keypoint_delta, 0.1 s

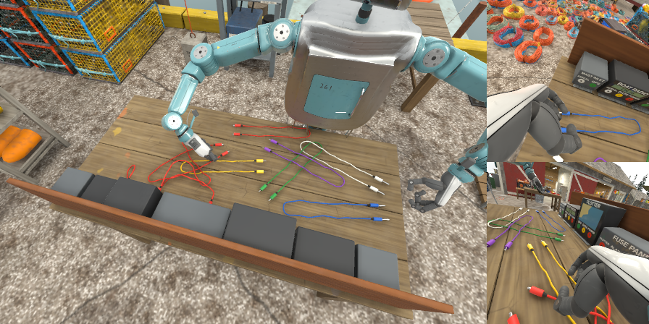R -148 788 516, 39 89 23, 51 0 -86, 14, tips 17 26 106, 17 68 107, 6 43 74. L 526 691 278, -79 56 23, -16 -56 81, 14, tips 17 -26 106, 17 -68 108, 7 -43 74. Base. Camera 1672, -2 86 51, 100 3 0

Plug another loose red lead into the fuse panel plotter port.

R502504502499499500499499500t500500500i500500500m500500500 L500500500499497504500502497t500500500i500500500m500500500 B500500500
